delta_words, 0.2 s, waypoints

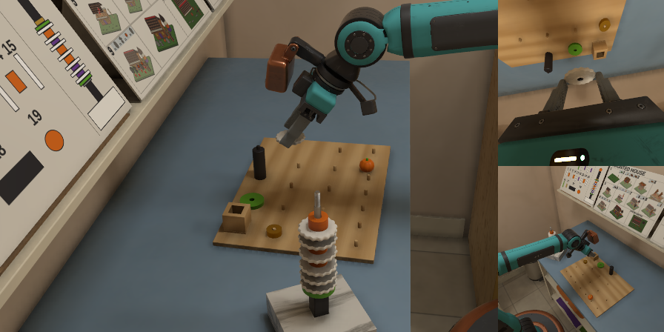R 38 558 1028, -56 82 10, -17 1 -99, 54. Camera 1564, -4 52 85, 100 7 0

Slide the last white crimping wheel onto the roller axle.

R right 4 up 31 near 63 tipaway 0 close 10
